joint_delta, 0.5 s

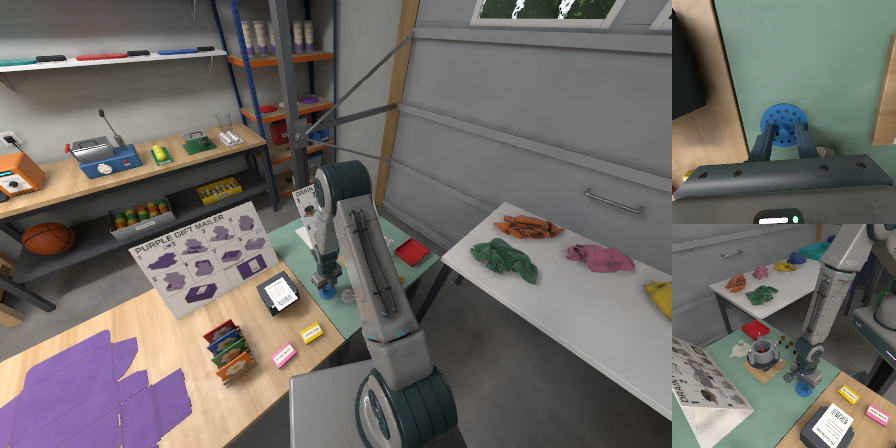R joints -10 49 1 117 -3 14 -15, 487 80 21, 0 0 -100, 47 -88 0, 30. Torso joints 604. Base. Camera 5 135 821, 72 -13 -68, -18 -98 0

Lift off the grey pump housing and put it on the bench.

R517400508516498585490500 B500500500
